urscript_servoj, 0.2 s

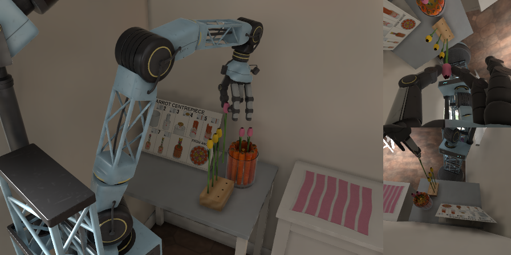R joints 23 13 24 86 -1 92 112, 619 -20 1232, -19 7 -98, -35 -94 0, 18, tips 0 -23 175, 30 96 176, 0 18 178, -30 94 176. Torso joints 414. Base. Camera -317 -678 1806, 64 57 -51, 68 -74 2
servoj([0.4020, 0.2352, 0.4183, 1.5071, -0.0230, 1.6054, 1.9496])
rq_move(226)
set_thumb([0.000, -0.023, 0.175])
set_index([0.030, 0.096, 0.176])
set_middle([0.000, 0.018, 0.178])
set_ring([-0.030, 0.094, 0.176])
set_torso([0.414])
set_base([0.000, 0.000, 0.0000])

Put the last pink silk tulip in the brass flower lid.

servoj([0.3301, 0.3671, 0.4768, 1.3120, -0.1256, 1.7032, 1.7751])
rq_move(251)
set_thumb([0.000, -0.015, 0.173])
set_middle([0.000, 0.007, 0.174])
set_base([0.000, 0.000, -0.0001])
